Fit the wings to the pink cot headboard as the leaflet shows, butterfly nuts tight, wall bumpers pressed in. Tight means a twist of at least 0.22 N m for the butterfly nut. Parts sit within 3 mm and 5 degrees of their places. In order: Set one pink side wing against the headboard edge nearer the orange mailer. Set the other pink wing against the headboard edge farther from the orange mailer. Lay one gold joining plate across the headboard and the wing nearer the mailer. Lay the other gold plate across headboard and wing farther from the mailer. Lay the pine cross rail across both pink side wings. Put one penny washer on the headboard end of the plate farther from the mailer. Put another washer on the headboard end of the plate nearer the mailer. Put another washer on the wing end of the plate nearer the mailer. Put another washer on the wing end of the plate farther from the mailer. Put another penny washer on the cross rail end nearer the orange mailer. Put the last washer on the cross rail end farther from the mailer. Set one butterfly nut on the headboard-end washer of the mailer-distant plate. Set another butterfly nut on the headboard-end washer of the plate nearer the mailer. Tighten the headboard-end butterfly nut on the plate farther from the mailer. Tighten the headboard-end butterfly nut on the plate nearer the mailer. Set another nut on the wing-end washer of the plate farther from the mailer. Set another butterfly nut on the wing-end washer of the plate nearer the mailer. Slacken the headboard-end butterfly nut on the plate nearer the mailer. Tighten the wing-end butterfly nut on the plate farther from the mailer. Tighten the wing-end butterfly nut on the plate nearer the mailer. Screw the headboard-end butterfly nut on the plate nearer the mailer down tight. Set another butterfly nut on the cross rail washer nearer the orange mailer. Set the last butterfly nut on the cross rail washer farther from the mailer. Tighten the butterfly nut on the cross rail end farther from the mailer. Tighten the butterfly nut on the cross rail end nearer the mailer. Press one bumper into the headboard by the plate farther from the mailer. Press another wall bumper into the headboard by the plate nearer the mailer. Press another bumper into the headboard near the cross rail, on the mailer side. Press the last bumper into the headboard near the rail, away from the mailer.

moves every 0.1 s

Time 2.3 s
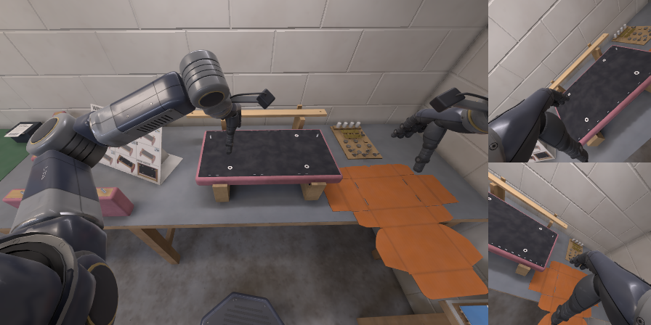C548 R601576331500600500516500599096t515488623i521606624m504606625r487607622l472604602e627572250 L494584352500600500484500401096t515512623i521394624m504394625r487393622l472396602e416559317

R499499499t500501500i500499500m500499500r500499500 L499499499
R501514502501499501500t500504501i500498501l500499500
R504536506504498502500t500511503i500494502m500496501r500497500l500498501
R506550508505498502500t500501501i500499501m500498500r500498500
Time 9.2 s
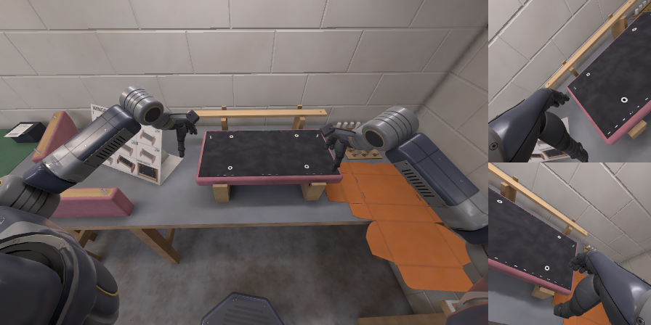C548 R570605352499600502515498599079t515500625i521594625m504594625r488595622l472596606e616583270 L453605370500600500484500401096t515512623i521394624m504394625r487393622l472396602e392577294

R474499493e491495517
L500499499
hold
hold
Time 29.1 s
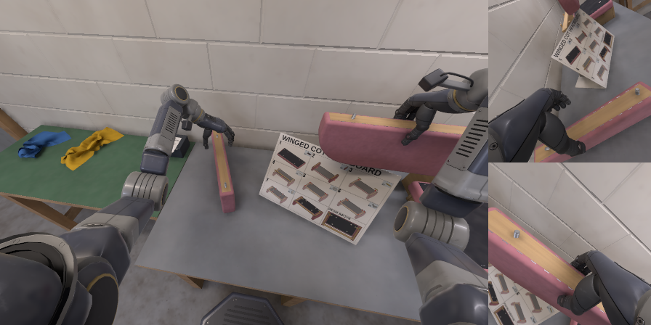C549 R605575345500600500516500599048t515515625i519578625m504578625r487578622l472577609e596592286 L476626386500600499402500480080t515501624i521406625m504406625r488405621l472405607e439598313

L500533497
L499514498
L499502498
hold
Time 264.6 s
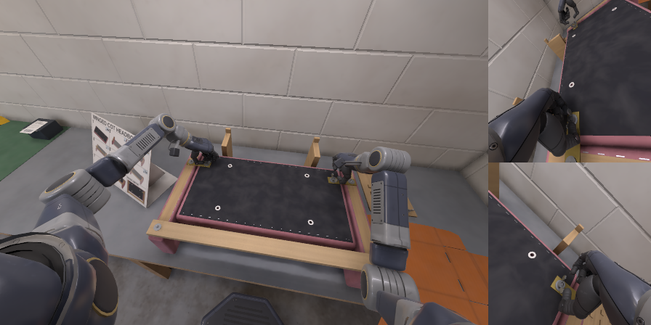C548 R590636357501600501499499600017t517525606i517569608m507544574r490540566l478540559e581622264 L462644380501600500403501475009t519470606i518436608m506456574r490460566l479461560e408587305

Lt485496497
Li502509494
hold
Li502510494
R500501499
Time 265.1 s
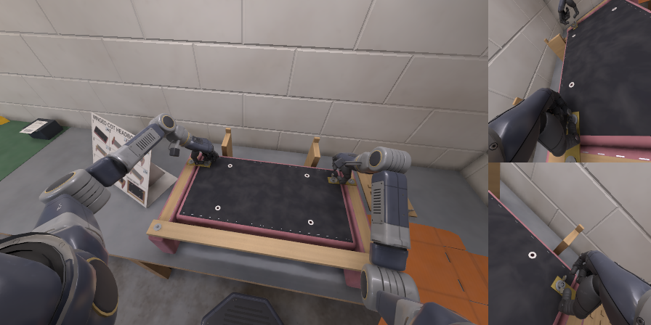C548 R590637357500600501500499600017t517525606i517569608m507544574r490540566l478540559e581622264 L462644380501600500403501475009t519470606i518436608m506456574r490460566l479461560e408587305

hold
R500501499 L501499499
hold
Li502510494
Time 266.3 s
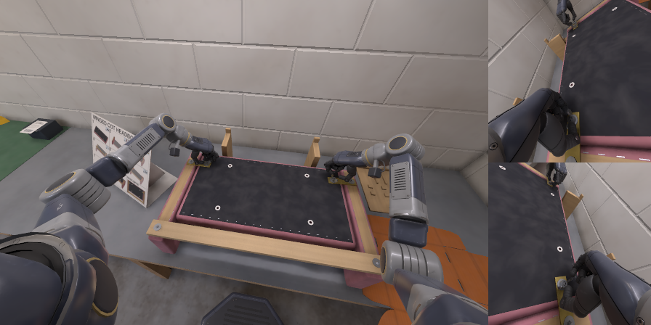C548 R590639358499600499422500563009t517530606i518563608m506543574r490540566l479540559e591611274 L462644380501600500403501475009t519470607i518437608m506456574r490460566l479461560e408587305

R499500500501463500500t500501499i500498499r500500499
R499504499500475500500t500499500i500499500r500499500 Li503511492
R500509499500491500500t500500499i500498499r500500499
R500511499t501504498i501495498m500500498r500500498l500500499
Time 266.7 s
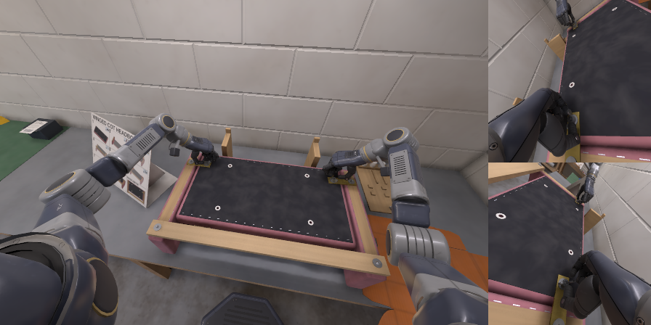C549 R589641358500600499407500537007t517530606i518562607m506544574r490540566l479540559e593603281 L462644380501600500403501475009t519470606i518437608m506456574r490460566l479461560e408587305

R500510499t500501500i500499500m500500501r500501500l500499500
R500506499t500500501i500502501r500500501
Rl500500501
hold
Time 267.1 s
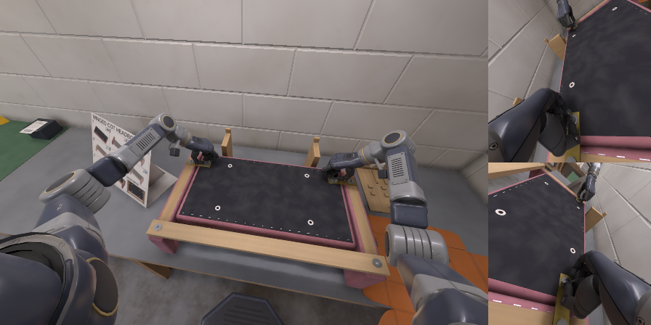C548 R589643358500600499407500537006t518532605i518562607m507544575r490540566l479539559e593604281 L462644380501600500403501475009t519470606i518437608m506456574r490460566l479461560e408587305

hold
R501501499500522500500
R502501499500544500500t500499501
R502499497500550500500 Li503511491
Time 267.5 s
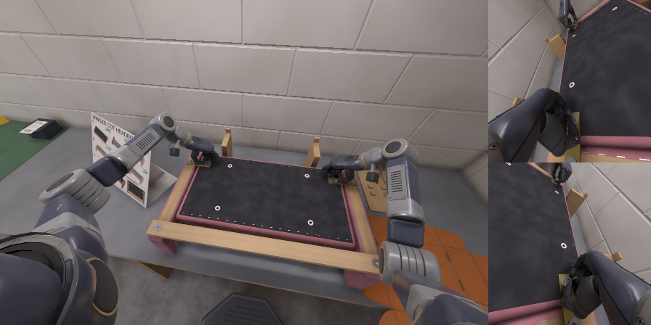C549 R590644358500600499431500572007t517531606i518563608m507544575r490540566l479539560e590612273 L462644380500600500403500475009t519470606i518437608m506456574r490460566l479461560e408587305

R501499498500551499500 Lt485495496
R501499498500551499500
R500499498500551500500
R500500498500551500500t501501500i499499500
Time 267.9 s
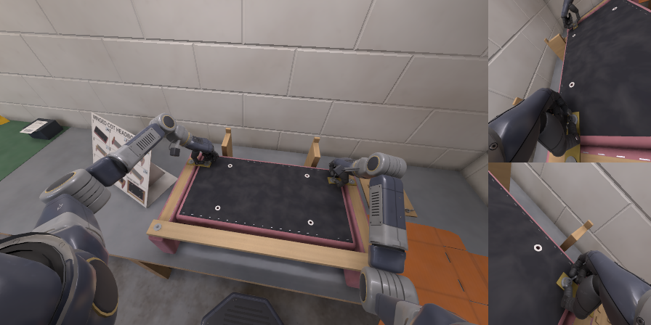C549 R590644357500600499502501600008t516531607i518564608m506544575r490540566l479539560e580623263 L462644380500600500403500475009t519470606i518437608m506456574r490460566l479461560e408587305

R500500498500551500500i499498500 Li503512491
R500500498500551500500
R500500498500551499500t502501499e490496517
R499500499499552499500i500498499
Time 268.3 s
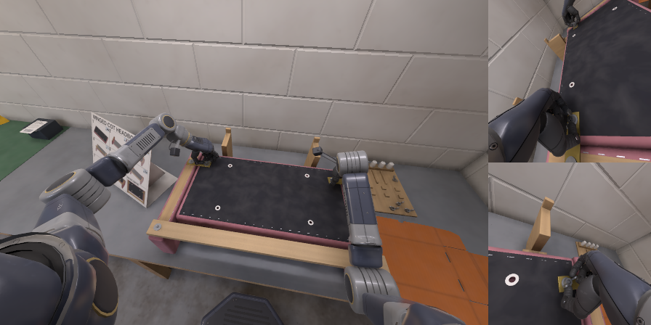C548 R590644357500600500572500569008t516530607i518563608m507544575r490540566l479539560e573624265 L462644380500600500403500475009t519470606i518437608m506456574r490460566l479461560e408587305

R499500499499552500500
R499500499499551500500t503502499
R499499499499551500500
R499499499499552500500t503503499
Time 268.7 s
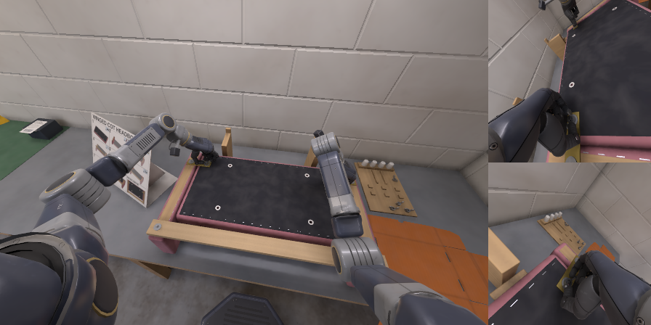C548 R590644357499600500600501498008t517530607i518563608m507544575r490540566l479539560e568617279 L462644380501600500403500475009t519470606i518437608m506456574r490460566l479461560e408587305

R498499499499551500500
R498499500499548500500t503503499i500499499
R499499500499545500500 Li503513491
R499498499499532500500
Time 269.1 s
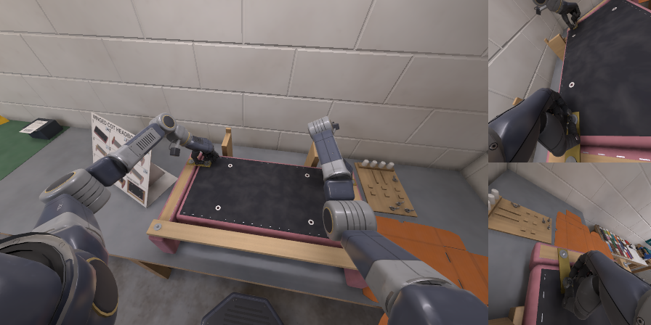C549 R590644357501600500576500435007t513531606i518563608m507544575r490540566l479539560e562601296 L462644380501600500403501475009t519470606i518437608m506456574r490460566l479461560e408587305

R499498498499514501500t506503499
hold
Rt509503499
Rt510501499i499499499 Li503513490
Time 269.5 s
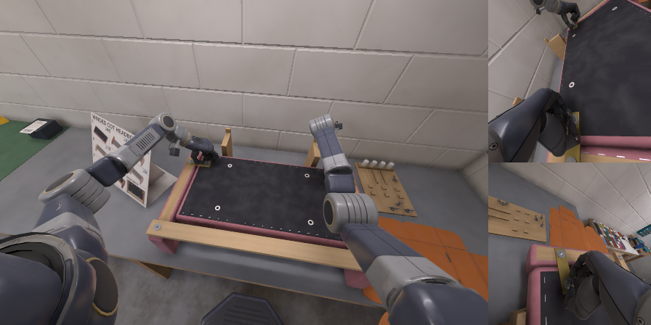C549 R589644357500600500572500430007t513531606i518563608m507544575r490540566l479539560e562597298 L462643380500600500403500475009t519470606i518437608m506456574r490460566l479461560e408587305

R499499498500493500500t511500499i498500499
R500498498500480500500t512501499
R501496498500469500500t512494501i498505499
R501492499500463500500t511495500i499504500e512528475
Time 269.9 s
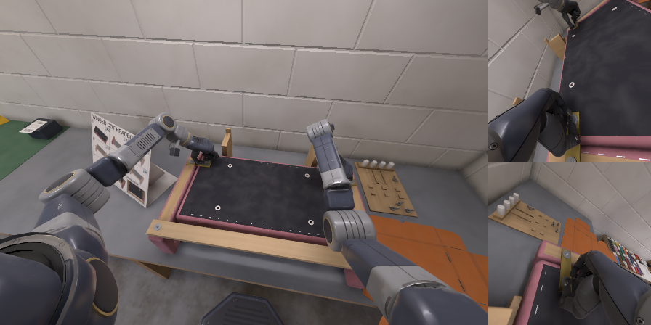C549 R589643356500600500592500460012t522528607i517566607m507544575r490540566l479539560e563606292 L462643380501600500403501475009t519470606i518437608m506456574r490460566l479461560e408587305

R502488500500463500500t507494499i499506500
R502487499500467500500t500496499i499503501 Lt485494497
R502488499500465500500t493498500i500501500
R501493500500457500500t492500500
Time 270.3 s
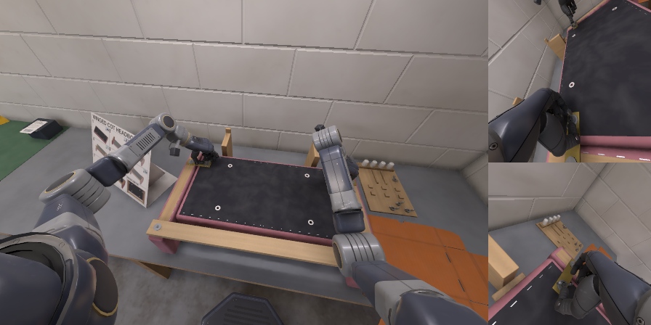C549 R590638357500600500599500516018t521523606i517570608m507544575r490540566l479539560e568615281 L462644380500600500403500475009t519470606i518437608m506456574r490460566l479461560e408587305

R501497500500451501500
R501497499500449501500t497501500 Li503514490
R501498499500449500500
R501499500500449500500
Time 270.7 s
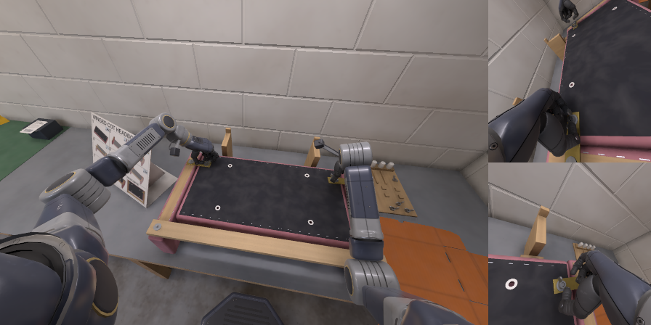C548 R590637357500600499558501581017t517524606i517569607m507544575r490540566l479539560e574623268 L462644380500600500403500475009t519470606i518437608m506456574r490460566l479461560e408587305

R501499500500449500500e518500487
R501499500501450500500
R502499500501463501500
R501499499500484501500
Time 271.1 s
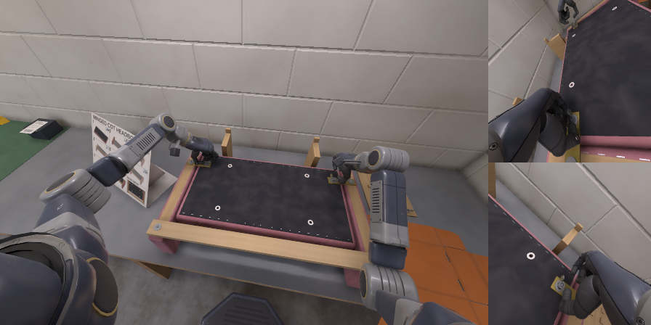C548 R590636358500600500500500600017t517525606i517569607m507544575r490540566l479539560e580622265 L462644380500600500403500475009t519470606i518437608m506456574r490460566l479461560e408587305

Li503514489
R500500499500500500500
hold
hold
R500503499500490500500t500501500i500499500m500500499
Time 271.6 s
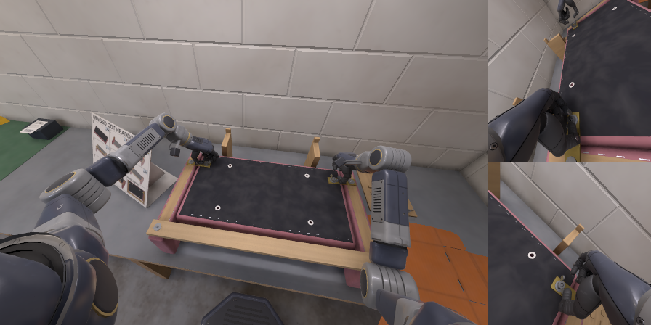C548 R590637358500600500499500600017t517525606i517569607m507544575r490540566l479539560e581622265 L462644380500600500403500475009t519470606i518437608m506456574r490460566l479461560e408587305

R500508499500474500500t500505499i500496499m500500498r500500498l500500498
R501507499500465501500t500501500i500499500m499500500r499500500l501500500
R501502499500463501500t500503499i500497499m500500499r500500499l500500499
R500500499501462500500t500502501i500497501m500500501r500500501l500500501
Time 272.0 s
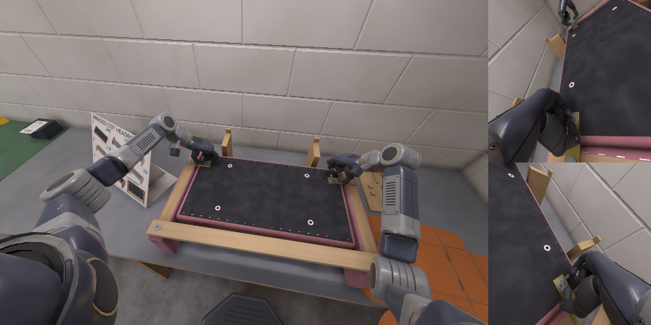C548 R590639358499600499454500589013t517527606i517567607m506543574r490540565l479539559e587617268 L462644380500600500403500475009t519470606i518437608m506456574r490460566l479461560e408587305

R499500499501462500500t500503501i500496501
R499499500500463500500t500503501i500497501 Li504515489
R499499500500463500500t500501499i500498499
R498499499500462500500t501505498i501495498m500500497r500500498l501500498
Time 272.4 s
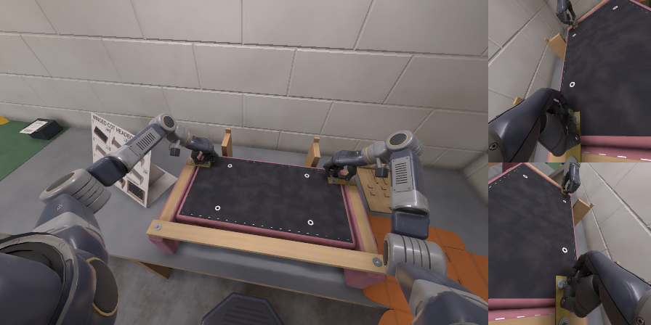C549 R590639358500600499413500549008t517530606i518563608m506543574r490540566l478539559e593606278 L462644380500600500403500475009t519470606i524438608m506456574r490460566l479461560e408587305

R498499498501462500500t500499499i500498499m499500500r500501500l501500500
R498502498501473500500t501502499i501496499m500500499r500500499l500500499 Lt485493496
R499507497500488500500t500499501i500502501m500500502r500500501l500500501 Li495511491
R499510497
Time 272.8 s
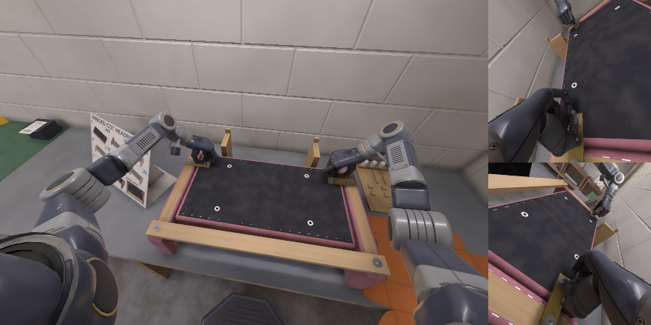C549 R589641357500600499401500511004t518532605i519560607m506543573r490540565l479539559e593595286 L462643380500600500403500474009t520473609i525442604m506456574r490460566l479461560e408587305

R499509498 Li495509494
R499506498
Li499509495
Lt490493494
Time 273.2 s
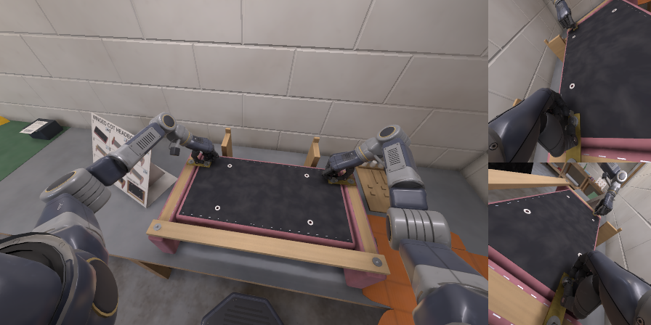C549 R589644358500600499401500511006t518532606i518562608m506543574r490540566l479539559e592596287 L462643380501600499403501476008t515471609i519441603m506456574r490460566l479461560e408587305

Lt491493494i500508497
hold
Lt492493494i500507498
Lt493493494i499507499
R498499499 Li499506500
Lt494494494i498506501
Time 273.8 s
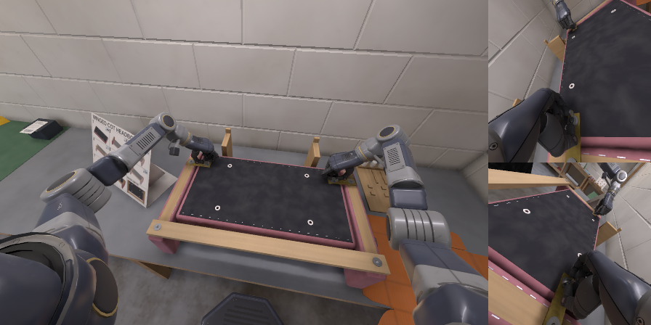C548 R589644358500600500401500511006t518532606i518562608m506543574r490540566l479539559e592596287 L462643380501600499403501476007t515470608i518440605m506456574r490460566l479461560e408587305

R499499499 Li498505501
Lt495495494
Lt496495494i498504499
R500499499500504500500
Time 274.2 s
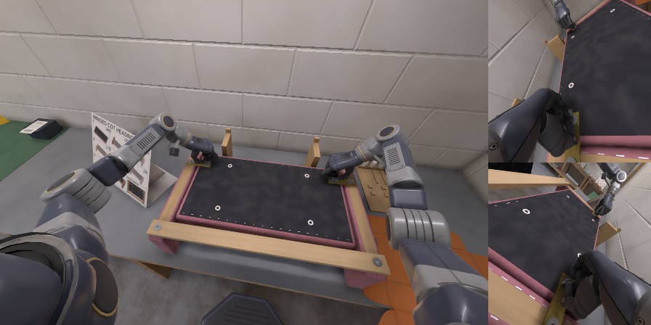C549 R589644358500600499401500512006t518531606i518562608m506543574r490540566l479539559e592596287 L462644380501600499403501477006t515469606i518440608m506456574r490460566l479461560e408587305

R500499499500517500500 Lt497496495
R501500498500531500500 Li497503499
R501500498500536500500 Lt497496496
R501500499500537500500 Lt498496496i497502499
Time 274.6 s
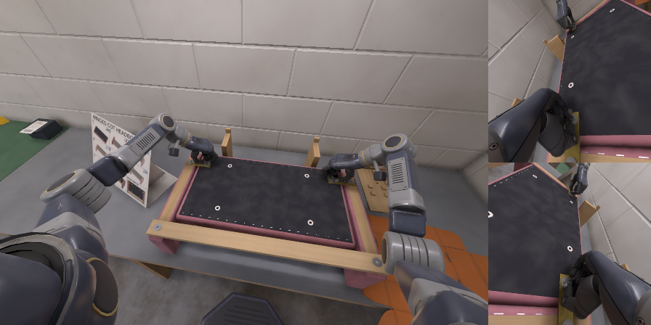C549 R589644358500600499416500554007t516531606i518563608m506543574r490540566l479539559e591607278 L462644380501600500403501477006t516469606i518440608m506456574r490460566l479461560e408587305

R500500499500537500500t501500500e491527474 Lt498496497
R500500499500534500500i499500500 Li497502499
R501500500500520500500 Li497502499
Rt509500500i499499500 Lt499498498i497502499
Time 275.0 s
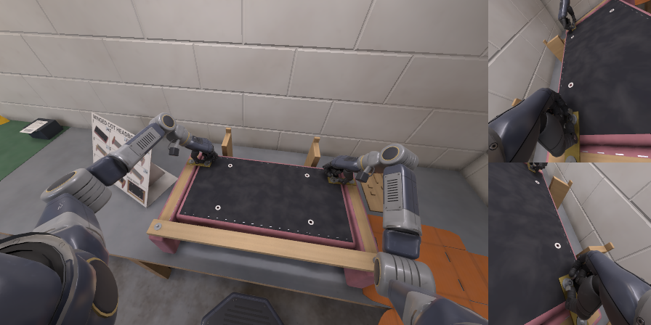C548 R589643358500600499442500581007t509531606i519563608m506543574r490540566l479539559e588616269 L462644380501600500403501477005t516468605i518439608m506456574r490460566l479461560e409587306

R502500501501502500500t511500500 Li497501499
Rt513501500 Lt499498498
Rt514501499
R502501500500505500500t515501499i498499499 Lt499499498i496501499
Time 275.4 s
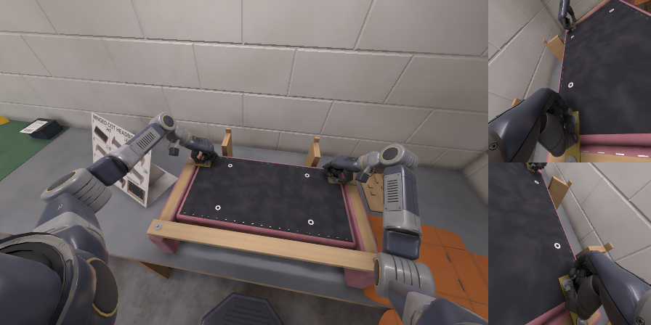C548 R589643358499600500443500582007t509531606i519563608m506543574r490540566l479539559e588617269 L462644380501600500403501477005t516467605i518439608m506456574r490460566l479461560e409587306

R502501499500520500500t516502499 Lt499499499i496500499
R502501499500532500500t517502499
R503500500500524500500t520502499i497499500 Lt499499499
R504500500t524502498 Lt499500500
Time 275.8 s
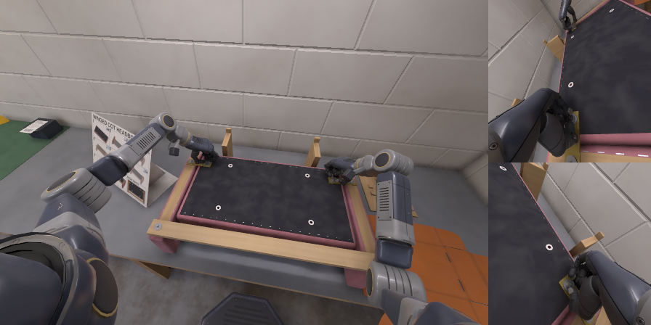C548 R589643358499600500467500594006t503531606i520561608m506543574r490540566l479539559e584621265 L462644380501600500403501477006t517467605i518438607m506456574r490460566l479461560e409587306

Rt524502498 Lt499500500i499500500
Rt525503497i496501500 Lt500500501
R505500500500504499500i495502500 L501499499500498501500t500501500i500499500
R504500500500497499500 L501499499500492501500t500501500
